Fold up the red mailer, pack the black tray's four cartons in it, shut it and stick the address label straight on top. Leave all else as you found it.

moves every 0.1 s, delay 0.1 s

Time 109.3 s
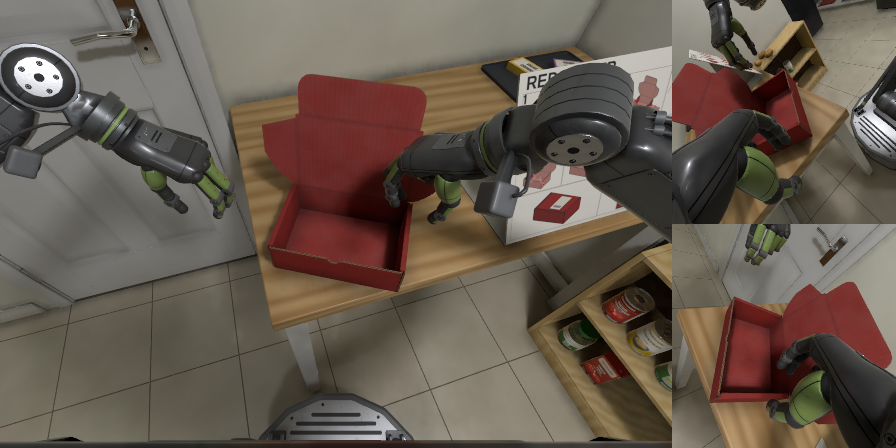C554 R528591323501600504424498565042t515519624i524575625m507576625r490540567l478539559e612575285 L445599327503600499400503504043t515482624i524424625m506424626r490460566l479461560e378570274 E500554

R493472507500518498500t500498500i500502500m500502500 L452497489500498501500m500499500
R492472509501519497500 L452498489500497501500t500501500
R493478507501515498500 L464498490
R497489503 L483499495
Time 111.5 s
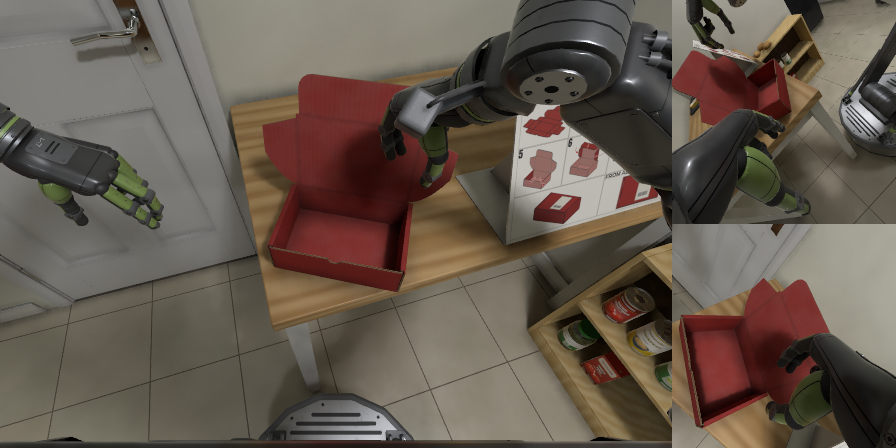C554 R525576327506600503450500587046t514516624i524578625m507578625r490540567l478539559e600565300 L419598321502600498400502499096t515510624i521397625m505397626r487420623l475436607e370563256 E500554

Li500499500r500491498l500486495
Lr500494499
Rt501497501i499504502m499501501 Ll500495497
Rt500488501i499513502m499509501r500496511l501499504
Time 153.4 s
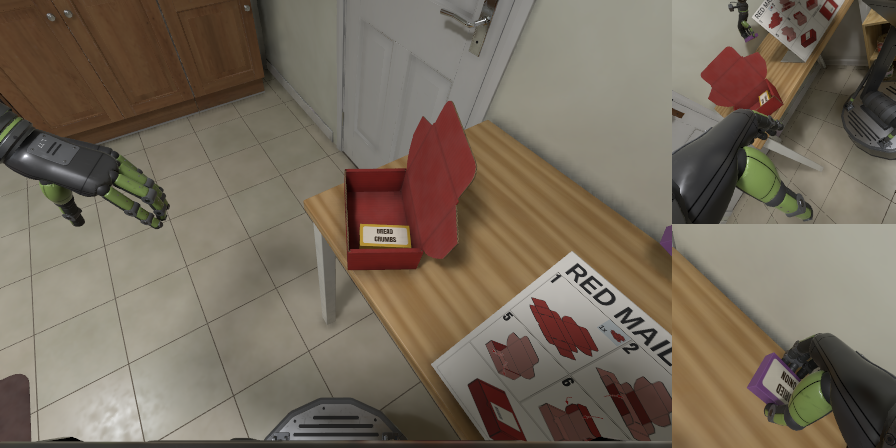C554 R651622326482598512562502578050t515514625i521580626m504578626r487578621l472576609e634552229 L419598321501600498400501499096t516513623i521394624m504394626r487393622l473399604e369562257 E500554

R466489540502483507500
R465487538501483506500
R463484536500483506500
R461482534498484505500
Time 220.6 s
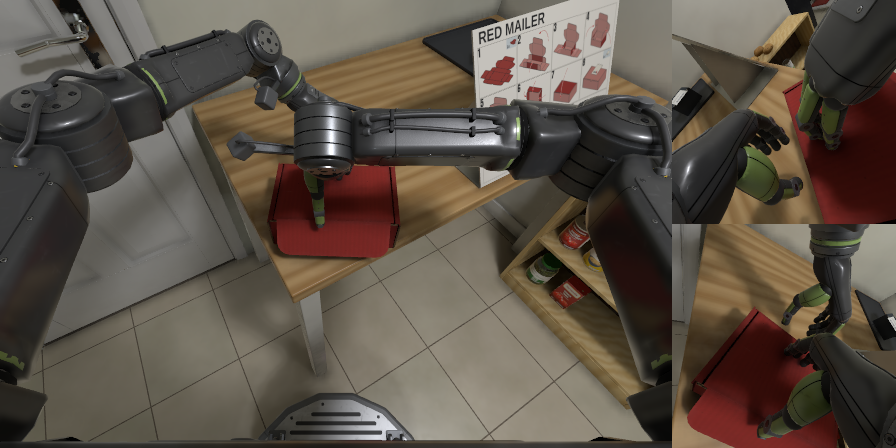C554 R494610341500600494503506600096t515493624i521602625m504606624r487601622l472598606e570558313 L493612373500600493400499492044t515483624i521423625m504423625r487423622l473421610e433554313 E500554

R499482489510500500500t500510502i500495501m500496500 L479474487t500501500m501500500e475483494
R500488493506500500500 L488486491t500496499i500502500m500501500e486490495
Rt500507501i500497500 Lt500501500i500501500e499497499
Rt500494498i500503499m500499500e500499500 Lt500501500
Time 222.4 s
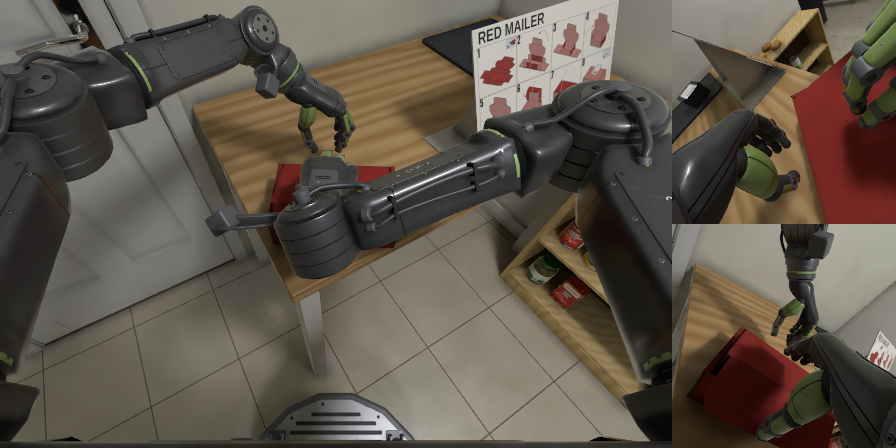C554 R493603331501593536504464593096t515490624i521603625m504604625r487605622l472603603e565555314 L495610373499600492401498484030t515474623i521430625m504428625r487427622l473425610e431550313 E500554

R499519492513500499500e485512501 L499517495501502499500
R500519501508500500500e491512499 L499505492501504499500
R501512509 L500499491500505500500t500501500
R501503513t500502501i500503499m500498500r500499500l500499501 L501498491500504500500
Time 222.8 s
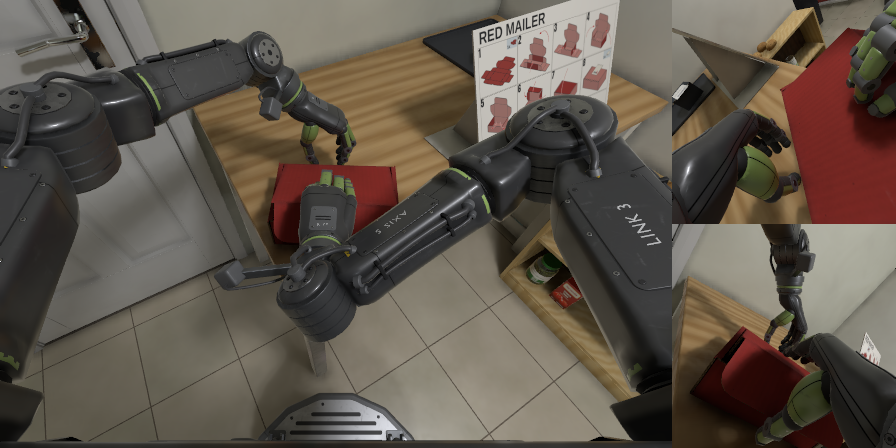C554 R493610330501586551503449586096t515488623i521602626m504606625r487606622l472604602e558559314 L495617371500600493401499488035t515478624i521427625m504427625r487427622l473425610e431555313 E500554

R502496514 L501499493
R502492512t500501500i500501500m500496500r500497500l500498501 L500499497500501500500
R501490510t500505502i500499500m500499500r500494500l500496502
R501489509t500509503i500498501
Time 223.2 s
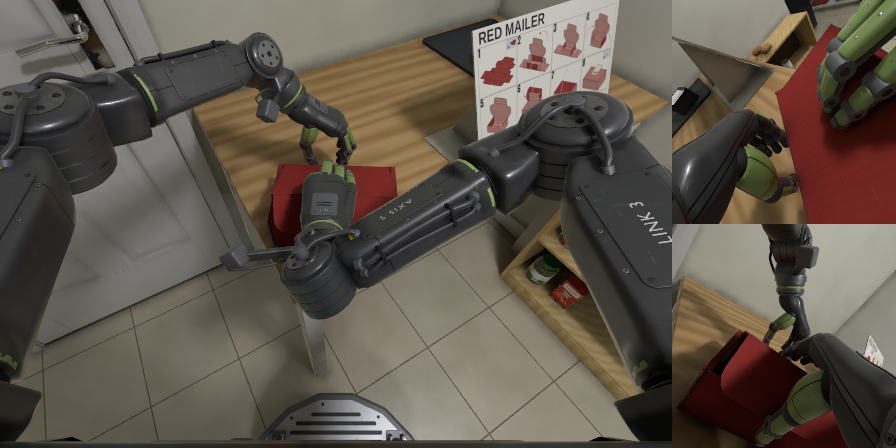C554 R494609336502586551503449586096t515487622i521602625m504603625r487604622l472602603e560558314 L495617370500600493400499491036t514478624i521427625m504427625r487427622l473425610e430555313 E500554

R501489508502500500500t500511503i500497501m500498500r500496500
R501491508t500509502i500496501m500497500r500496500l500497502
R500494508503500500500e499494500 Lt502501500
R501496507504500500500t500505501i500497500m500498500r500497500
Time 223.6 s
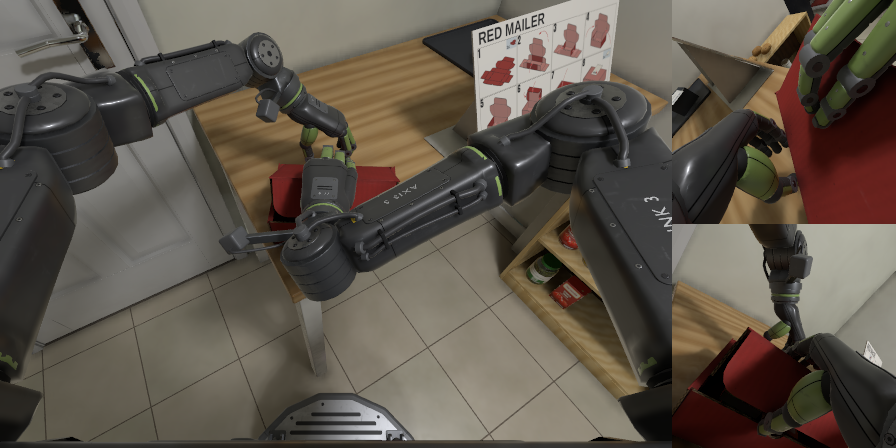C554 R494605340502585553503447585089t516496625i520598627m504601625r487597622l472598606e562555314 L495617370500600493400499491036t514478624i521427625m504427625r487427622l473425610e430555313 E500554

R501497506504500500500m500498500r500498500l500498501 Lt502501501i501501500
R501498506503500500500i500499500m500498500r500498500 Lt503501501
R500499504502500500500t500504501
Ri500499500m500499500r500499500
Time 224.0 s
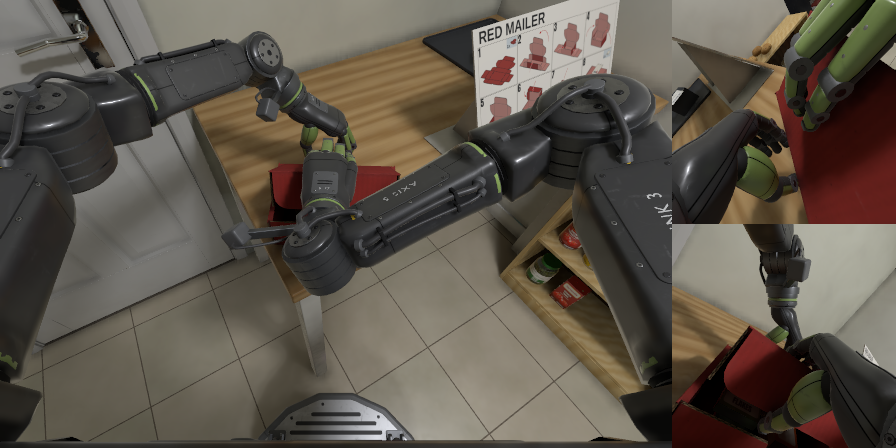C554 R494604343502582557503443582085t516497625i520595627m504599625r487595622l472596607e562554314 L495616370500600493400499491036t515479625i521427625m504427625r487427622l473425610e430554313 E500554

hold
hold
Li500501500
hold
hold
Lt503501500
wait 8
Li499500500
Lt503500499
hold
Rt500503500
Li501500500
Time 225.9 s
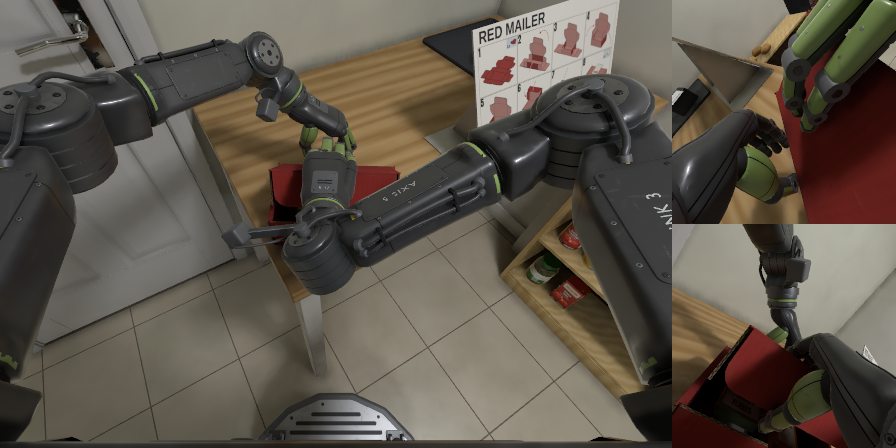C554 R494604343502582557503443582083t515498626i520594627m504598625r487594622l472595607e562554314 L495616370500600493400499492036t515479624i520428625m504427625r487427622l473425610e430554313 E500554

Rt500503500l500499500 Lt503500501
Rt500503500i500499499m500499500r500499500
Rl500499500
Rt500505501i500498500m500498500r500498500
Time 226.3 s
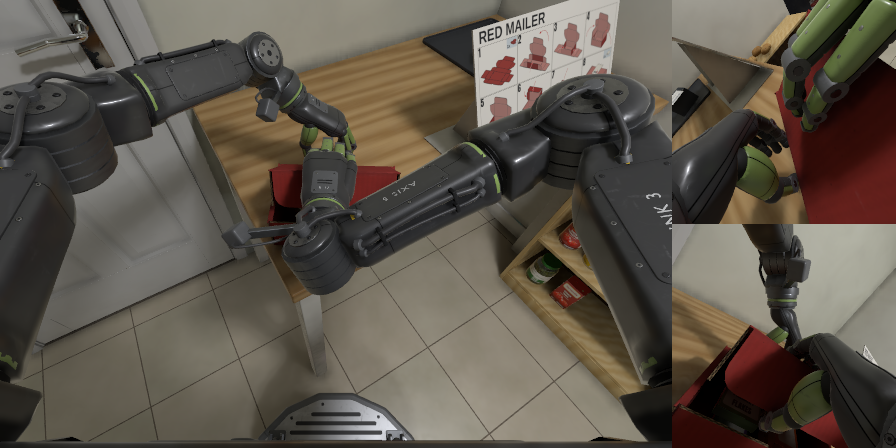C554 R494604343502582557503443582081t515500625i520593626m504598625r487594622l472594607e562554314 L495616370500600493400499492036t515479624i521428625m504427625r487427622l473425610e430554313 E500554

Rt500507500i500497500m500497500r500497500l500499501
R501499498m500497500r500498500l500497501
R501499496499500500500t500502500i501500500m500499500r500501500l500499501
R501499494t500494500i501507500m500503500r500506500l500505498 Lt502501500
R501498493498499500500t500491499i500509499m500505500r500508500l500508497
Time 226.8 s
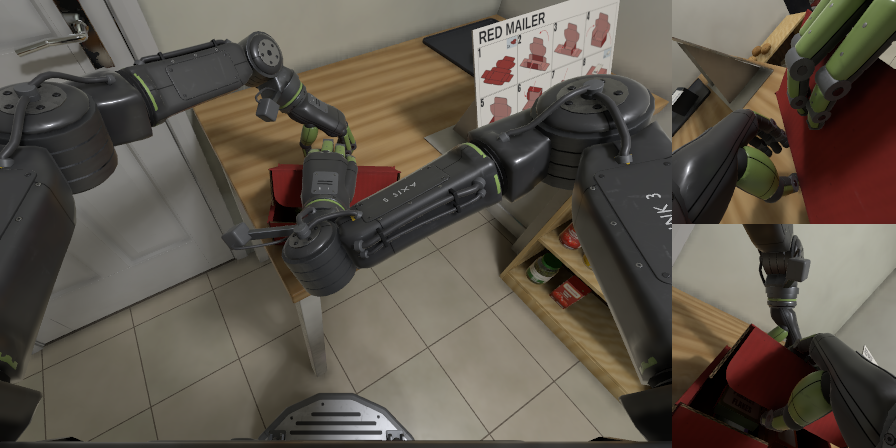C554 R494604342502583556503444582074t515504625i521591626m504595625r487592622l472592608e562554314 L495616370500600493400499491036t516479624i521428625m504427625r487427622l473425610e430554313 E500554

R501498492t500490498i500509499m500506500r500509500l500507497
R501498491t500492499
R500498491499500500500t500492498i500504499m500505500r500505500l500504498
R499498491t500495498i500502500 Lt501500500
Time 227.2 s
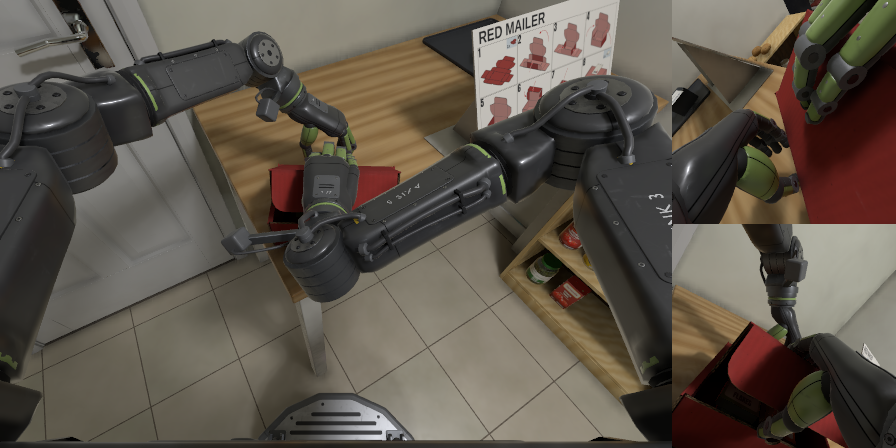C554 R494604339501584555502445584095t515491624i521602625m504601625r487602622l472600604e562554314 L495616370500600493400499491037t516480624i521428625m504427625r487427622l473425610e430554313 E500554

R500497491499500500500t500497499i500502500m500503500r500503500l500502499
R500495490497500500500t500500501i500501500l500501499e499496500 Lt501499500
R500493491493500500500t500503501i500499500m500499500r500499500l499500500e502492500
R500490494490500500500t500504501
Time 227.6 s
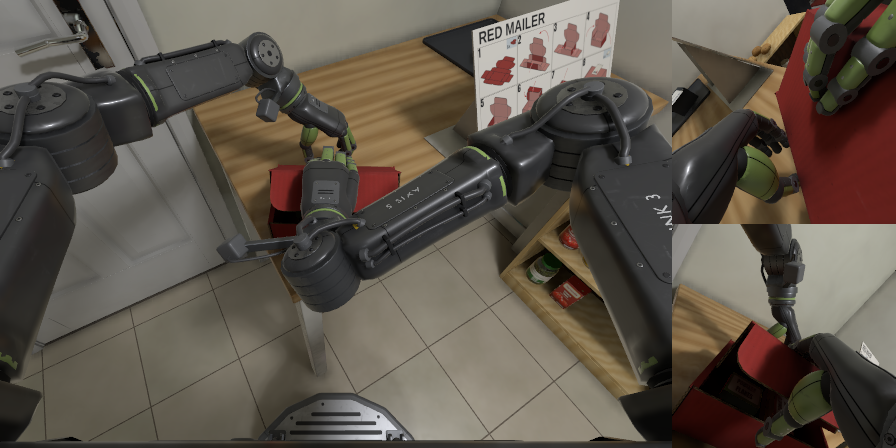C554 R494603335501585552502448585096t515486622i521605625m504605625r487606622l472603603e562554314 L495617370500600493400499491036t516479624i521428625m504427625r487427622l473425610e430555313 E500554

R501488498487500500500t500503501i500497501m500498500r500496500l500499500
R501487501486500501500t500503501m500497500
R501490502488500501500 Lt500500501
R500494501494500500500i500499500l499503499
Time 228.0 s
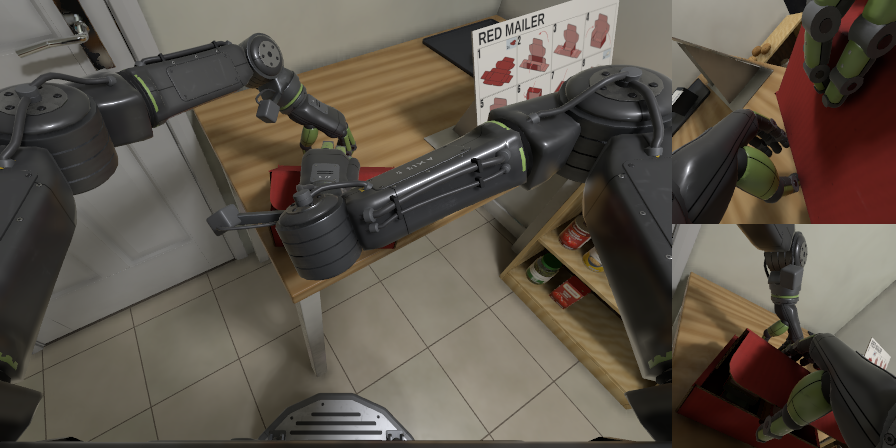C554 R494599334501593536503464593096t515490624i521602625m504603625r487602622l473598605e566551314 L495617370500600493400499491036t516479624i521428625m504427625r487427622l473425610e430555313 E500554

hold
Rt500501500
Lt500499499
R501497500500500500500t500502500i500499500r500499500l500499500
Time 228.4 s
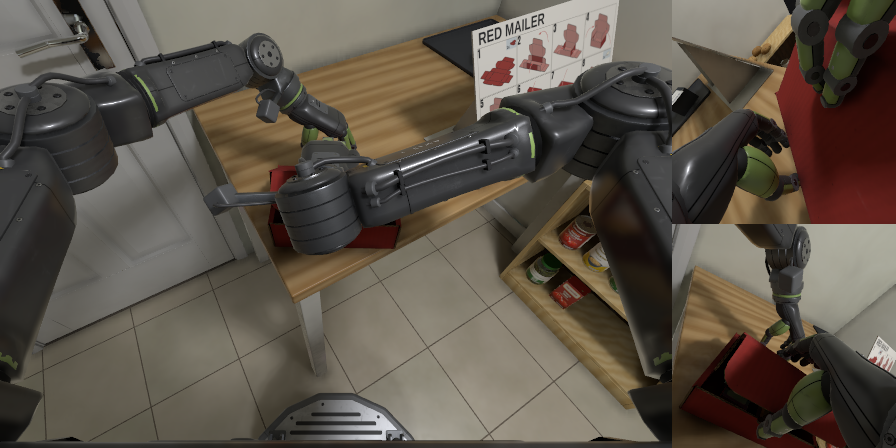C554 R494598334501595531503469595093t515493624i521601625m504601625r487602622l472601604e567550314 L495617370500600493400499491036t516479625i521428625m504427625r487427622l473425610e430555313 E500554

R501490503499500500500t500501500m500499500 Lt499500499
R501484507497499500500t500502500r500496500l500498501
R501485509496499501500t500508501i500497500m500498500r500494500l500496502
R502491510496500501500t500515502i500494501m500496500
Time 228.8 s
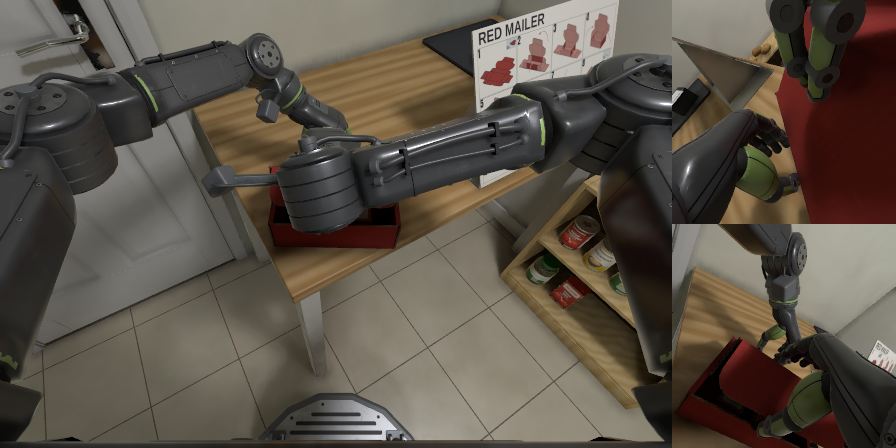C554 R494594336501596528502472596091t515494624i521600626m504600625r487599622l472599605e568548314 L495617370500600493400499491036t515479624i521428625m504427625r487427622l473425610e430555313 E500554

R502501508495500500500t500520502i500491502m500495500
R500508506495500500500t500514501i500494501
R500511505t500512501i500495501e502504500
R501513505t500511500i500492501m500498500e502505500 Lt501500500
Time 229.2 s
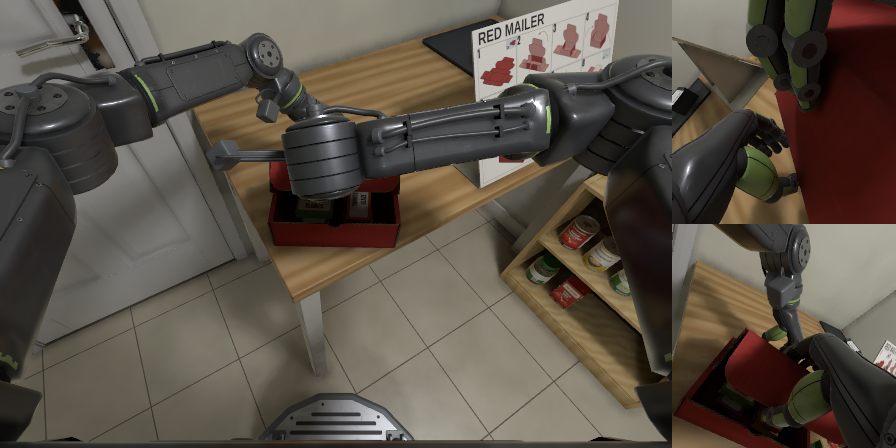C554 R494594340500598521502479598073t515508626i521595626m504596625r487595622l472596606e570548313 L495617370500600493400499491036t514479624i521428625m504427625r487427622l473425610e430555313 E500554

R501514506t501514499i500488500m500494500r500496500l500497501e501507500
R501516506500500500500i500487500r500497500
R501517505501500499500r500497500
R501517503501500499500r500497500 Lt501501501
